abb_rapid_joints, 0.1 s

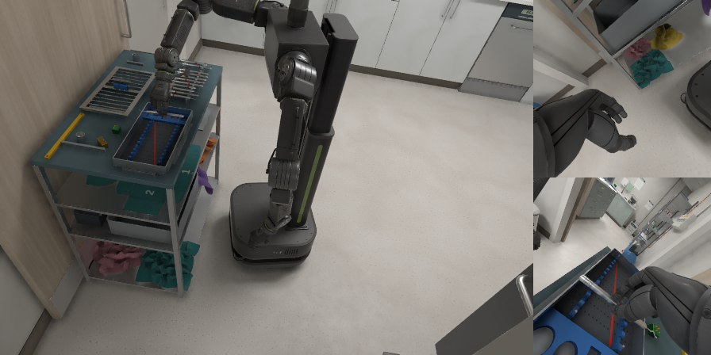R joints 99 21 -121 93 116 -20 -23, 510 45 933, 2 11 -99, 25 96 11, 6, tips 13 29 105, 21 48 106, 5 49 106, -8 34 51, -18 33 47. L joints 21 56 -119 77 -48 -35 149, 141 381 534, -26 0 -97, -97 0 26, 30, tips 13 -18 105, 18 -61 105, 3 -60 105, -10 -61 102, -23 -62 92. Torso joints 741. Base. Camera 372 1216 1807, -17 -68 -72, -99 13 11
T_ROB_R: MoveAbsJ [98.7,21.5,-120.8,92.6,116.0,-19.9,-23.2], vmax, fine, tool0;
T_ROB_R: g_MoveTo 6.3;
T_ROB_R: Set_thumb [12.8,29.4,105.4];
T_ROB_R: Set_index [20.8,48.0,106.0];
T_ROB_R: Set_middle [5.5,48.7,106.0];
T_ROB_R: Set_ring [-8.3,34.4,51.3];
T_ROB_R: Set_little [-18.0,33.4,46.7];
T_ROB_L: MoveAbsJ [20.8,55.9,-118.8,76.8,-47.7,-34.8,149.5], vmax, fine, tool0;
T_ROB_L: g_MoveTo 30.0;
T_ROB_L: Set_thumb [12.6,-17.9,104.6];
T_ROB_L: Set_index [17.7,-60.8,105.1];
T_ROB_L: Set_middle [3.4,-60.3,105.3];
T_ROB_L: Set_ring [-10.4,-61.3,102.3];
T_ROB_L: Set_little [-23.2,-62.4,91.9];
Set_torso [740.7];
Set_base [0.0,0.0,0.0];

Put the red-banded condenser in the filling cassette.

T_ROB_R: MoveAbsJ [95.3,8.4,-117.7,78.5,118.0,-22.1,-22.0], vmax, fine, tool0;
T_ROB_R: g_MoveTo 0.0;
T_ROB_R: Set_thumb [14.7,37.4,103.4];
T_ROB_R: Set_index [20.0,44.1,104.9];
T_ROB_R: Set_middle [5.3,45.2,104.7];
T_ROB_R: Set_ring [-8.4,34.5,51.1];
T_ROB_R: Set_little [-18.0,34.2,45.9];
T_ROB_L: MoveAbsJ [20.9,56.2,-118.9,77.2,-47.6,-34.9,149.3], vmax, fine, tool0;
T_ROB_L: g_MoveTo 29.9;
T_ROB_L: Set_thumb [12.6,-17.6,104.1];
T_ROB_L: Set_index [17.6,-60.1,105.2];
T_ROB_L: Set_ring [-10.4,-61.2,102.3];
T_ROB_L: Set_little [-23.2,-62.3,91.9];
Set_torso [739.5];
Set_base [0.1,0.2,0.0];
